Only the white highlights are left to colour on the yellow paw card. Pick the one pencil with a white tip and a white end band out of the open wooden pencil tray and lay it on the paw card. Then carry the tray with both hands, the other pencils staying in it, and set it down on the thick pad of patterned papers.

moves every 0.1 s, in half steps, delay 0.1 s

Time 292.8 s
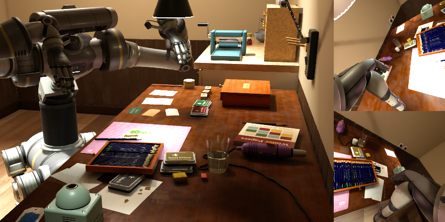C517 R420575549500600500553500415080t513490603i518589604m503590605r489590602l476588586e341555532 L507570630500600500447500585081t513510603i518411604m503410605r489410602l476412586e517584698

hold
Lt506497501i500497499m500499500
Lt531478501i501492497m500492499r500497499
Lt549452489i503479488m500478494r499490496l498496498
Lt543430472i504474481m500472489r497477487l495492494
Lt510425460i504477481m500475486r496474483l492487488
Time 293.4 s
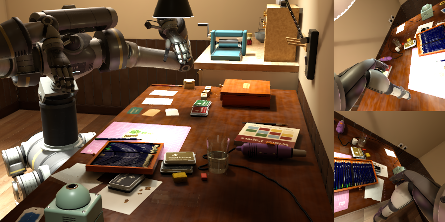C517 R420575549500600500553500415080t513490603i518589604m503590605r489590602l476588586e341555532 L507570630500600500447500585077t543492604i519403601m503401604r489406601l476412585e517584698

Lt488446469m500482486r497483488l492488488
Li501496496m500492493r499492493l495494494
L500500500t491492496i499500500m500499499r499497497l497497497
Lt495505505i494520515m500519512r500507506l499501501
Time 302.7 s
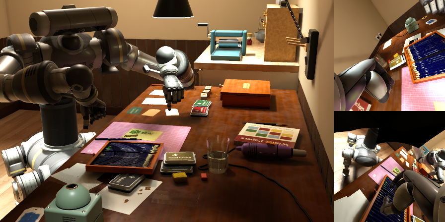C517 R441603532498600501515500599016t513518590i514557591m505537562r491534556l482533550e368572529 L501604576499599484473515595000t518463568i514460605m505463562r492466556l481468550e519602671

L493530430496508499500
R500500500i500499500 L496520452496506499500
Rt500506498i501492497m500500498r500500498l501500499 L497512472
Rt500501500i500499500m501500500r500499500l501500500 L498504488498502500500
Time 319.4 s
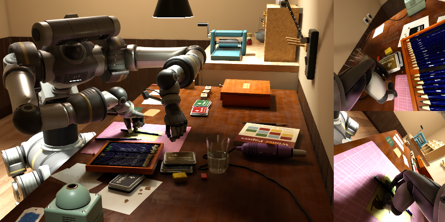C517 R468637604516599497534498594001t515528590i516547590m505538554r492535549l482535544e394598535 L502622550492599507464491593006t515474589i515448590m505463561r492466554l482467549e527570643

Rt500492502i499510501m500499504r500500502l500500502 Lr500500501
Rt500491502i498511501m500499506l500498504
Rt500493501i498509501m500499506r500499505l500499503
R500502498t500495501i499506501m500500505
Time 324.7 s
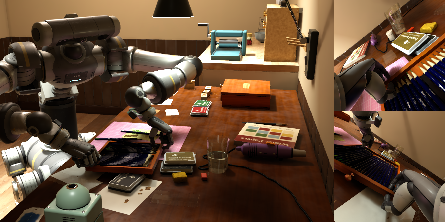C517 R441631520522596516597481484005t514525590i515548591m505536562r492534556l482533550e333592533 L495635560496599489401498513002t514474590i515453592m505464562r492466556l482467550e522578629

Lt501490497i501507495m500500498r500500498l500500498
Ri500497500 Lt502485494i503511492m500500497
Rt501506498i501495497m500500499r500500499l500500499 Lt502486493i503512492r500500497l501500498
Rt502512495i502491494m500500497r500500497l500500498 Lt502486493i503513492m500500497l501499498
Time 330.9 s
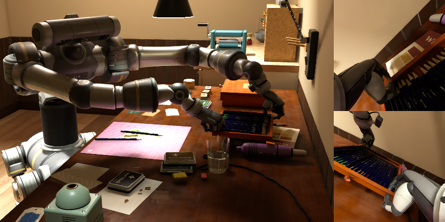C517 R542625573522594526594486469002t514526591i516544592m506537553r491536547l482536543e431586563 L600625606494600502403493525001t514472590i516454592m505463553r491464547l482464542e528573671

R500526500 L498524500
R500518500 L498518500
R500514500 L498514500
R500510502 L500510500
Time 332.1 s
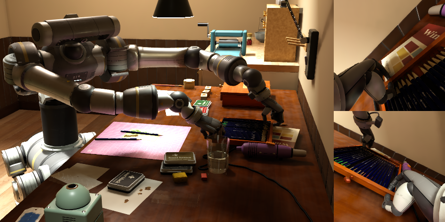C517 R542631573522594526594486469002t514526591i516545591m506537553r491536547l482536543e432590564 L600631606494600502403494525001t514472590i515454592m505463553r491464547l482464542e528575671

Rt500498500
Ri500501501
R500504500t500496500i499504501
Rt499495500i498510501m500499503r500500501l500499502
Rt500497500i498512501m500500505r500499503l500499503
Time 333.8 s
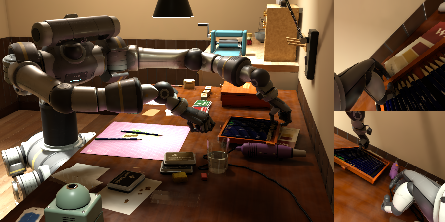C517 R528620562522594525594486469009t514524591i515555592m506536563r491534555l482533549e419585549 L608631606494600502403493525001t513472590i516454592m505463553r491464547l482464542e529576664

R446470456l500499501e447478458 L533500501
R453474463 L531500501
R467480471 L522502500
R479488481 L512502500
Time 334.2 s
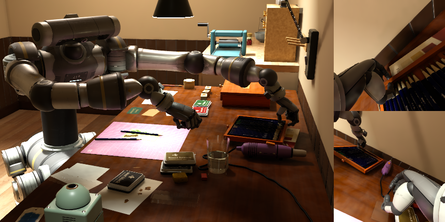C517 R517613552522594525594486469009t514524591i515555592m506536563r491534555l482533550e408580539 L615631607494600502403493525001t513472590i516454592m505463553r491464547l482464542e529578654

R491496493
hold
R502500500
hold
L502500502
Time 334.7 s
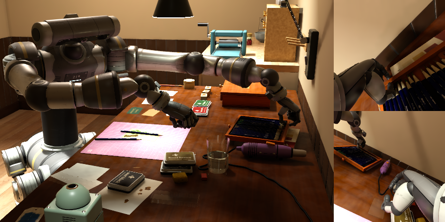C517 R515612550522594525594486469009t514524591i515555592m506536563r491534555l482533550e405580537 L616631607494600502403494525001t513472590i516454592m505463553r491464547l482464542e528578651

L508500501500500498500
L514500502499500496500
L516500501499500496500
L514500502499500496500
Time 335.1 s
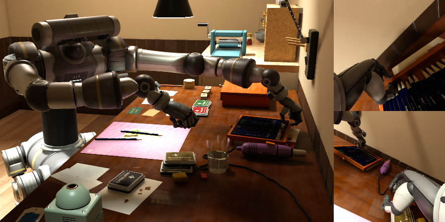C517 R515612550522594525594486469009t514524591i515555592m506536563r491534555l482533550e405580537 L618631607496600502403496525001t513472590i516454592m505463553r491464547l482464542e528579649

L509500503
hold
Lt504486491
hold
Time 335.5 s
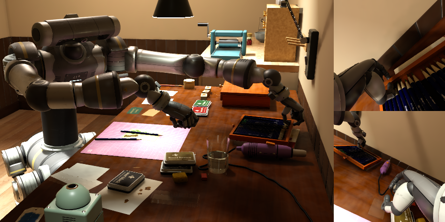C517 R515612550522594525594486469009t514524591i515555592m506536563r491534555l482533550e405580537 L620631607498600502403497525001t513472590i516454592m505463553r491464547l482464542e527579646

L500502498500500500500t503489494i502510494
Lt501496498i501504498
Lt499500500i500499500
Lt499501500
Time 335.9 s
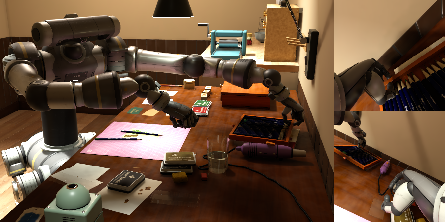C517 R515612551522594525594486469009t514524591i515555592m506536563r491534555l482533550e405580537 L620631607498600501403498525001t513472590i516454592m505463553r491464547l482464542e527580646

Lt500501500
Lt500501500i499498500
Lt500503500i499496500
Lt500505500i499496500
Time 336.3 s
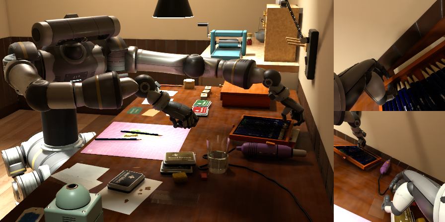C517 R515612550522594525594486469009t514524591i515555592m506536563r491534555l482533550e405580537 L620631607498600502403497525004t513474590i515452592m505463553r491464547l482464542e527580646

hold
hold
hold
L500496500
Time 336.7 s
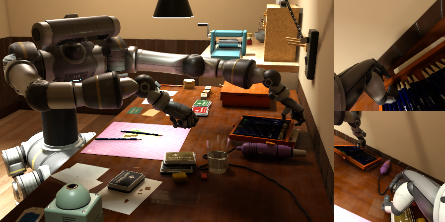C517 R515612550522594525594486469009t514524591i515555592m506536563r491534555l482533550e405580537 L620631607498600502403497525010t512478590i515449592m505463553r491464547l482464542e527580646

L500492500t501500500
L498482502t501499500i500499500m500500501r500500501l500500501
L495474505t501498500i500498499m500501505r500501504l500501503
L485464510t501497500m500500505r500501503l501503503
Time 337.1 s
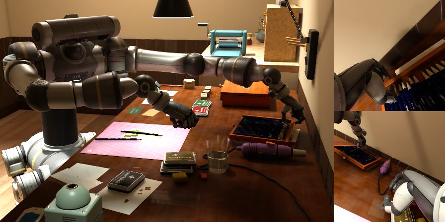C517 R515612550522594525594486469009t514524591i515555592m506536563r491534555l482533550e405580537 L619628607498600502403497526010t513478590i515449592m505463554r491464547l481465543e528578647

L472460515t501497500m500500505r500501505l501503504e509468578
L461454523m500500505r500500503l501501504
L454454526r500500503l500500503
L455456523m500500502l500500502
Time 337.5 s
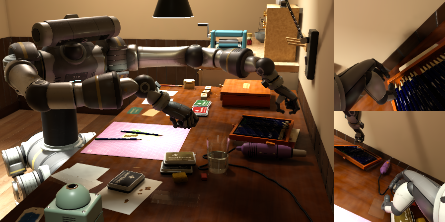C517 R515612550522594525594486469009t514524591i515555592m506536563r491534555l482533550e405580537 L612619611498600502403498525007t514475590i515447591m505463560r491465553l482467548e529572663

L461462521m500500501r500500502
L470474515500500500500l500500501
L481484509
L492492503r500501501
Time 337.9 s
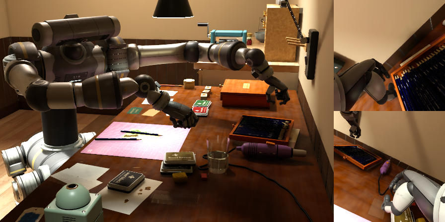C517 R515612550522594525594486469009t514524591i515555592m506536563r491534555l482533550e405580537 L605612615498600502403498525006t514474590i515447591m505463562r491465555l482467549e527570676

hold
hold
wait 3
L502502500
hold
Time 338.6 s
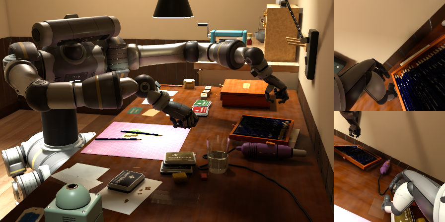C517 R515612550522594525594486469009t514524591i515555592m506536563r491534555l482533550e405580537 L604611615498600502403498525006t514474590i515447591m505463562r491466555l482467550e527570677

hold
hold
L483506507501496496500
L462512516504494487500
L439520526507490479500
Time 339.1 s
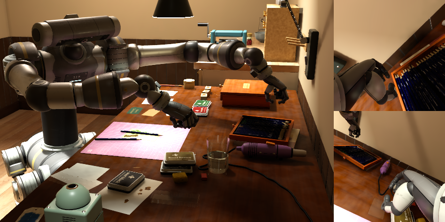C517 R515612550522594525594486469009t514524591i515555592m506536563r491534555l482533550e405580537 L603612616499600502403499524006t514474590i515447591m505463562r491466555l482467550e527570679

L420528531510484472500
L410532535509482470500
L410532535509484470500
L426532530508486474500
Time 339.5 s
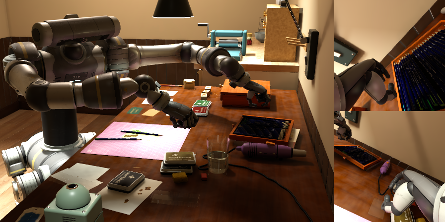C517 R515612550522594525594486469009t514524591i515555592m506536563r491534555l482533550e405580537 L587617622519598509403517514006t514474590i515447591m505463562r491466555l482467550e522574694

L449532520505490483500
L475534508503494491500
L494532501502498498500
L504522497
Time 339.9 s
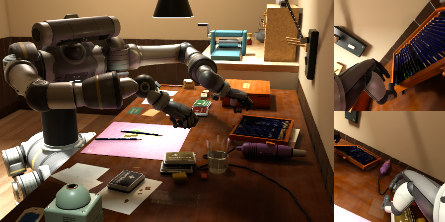C517 R515612550522594525594486469009t514524591i515555592m506536563r491534555l482533550e405580537 L576624627532594515405531508006t514474590i515447591m505463562r491466555l482467550e520575699

L510512496
L512506496
L512504496
L510502496
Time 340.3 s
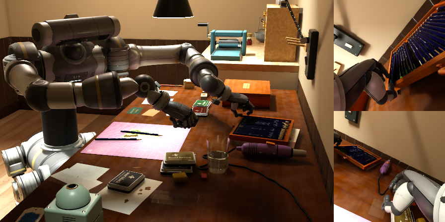C517 R515612550522594525594486469009t514524591i515555592m506536563r491534555l482533550e405580537 L578627627532594516405531508007t514474590i515447591m505463562r491466555l482467550e521575697

R500502500 L506498497t501500501
L500484500
L494466503
L488446504
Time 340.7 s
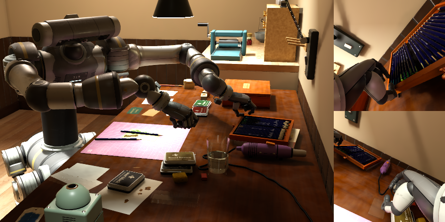C517 R515612550522594525594486469009t514524591i515555592m506536563r491534555l482533550e405580537 L579626626531594516405530508007t515474590i515447591m505463562r491466555l482467550e521575697

L488434504
L490442504
L492458503
L496478503
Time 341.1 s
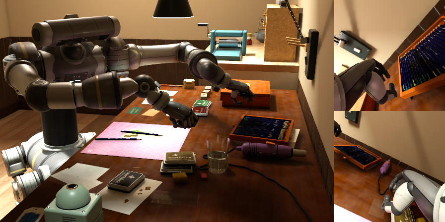C517 R515612550522594525594486469009t514524591i515555592m506536563r491534555l482533550e405580537 L576614627532594516405531508007t515474591i515447591m505463562r491466555l482467550e519574699

L500494500
hold
L500500500
hold
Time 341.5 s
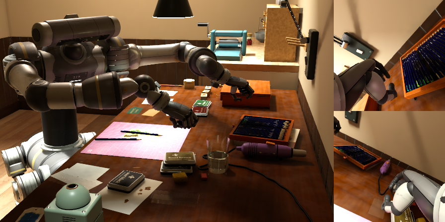C517 R515612550522594525594486469009t514524591i515555592m506536563r491534555l482533550e405580537 L576611627531594516405531508007t515474591i515447591m505463562r491466555l482467550e519574700

hold
hold
hold
hold
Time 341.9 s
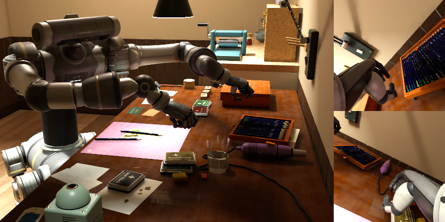C517 R515612550522594525594486469009t514524591i515555592m506536563r491534555l482533550e405580537 L576611627531594516405531508007t515474591i515447591m505463562r491466555l482467550e519574700

hold
hold
hold
hold
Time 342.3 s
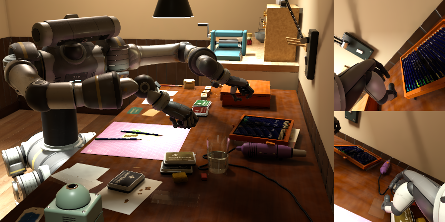C517 R515612550522594525594486469009t514524591i515555592m506536563r491534555l482533550e405580537 L576611627531594516405531508007t515474591i515447591m505463562r491466555l482467550e519574700

done
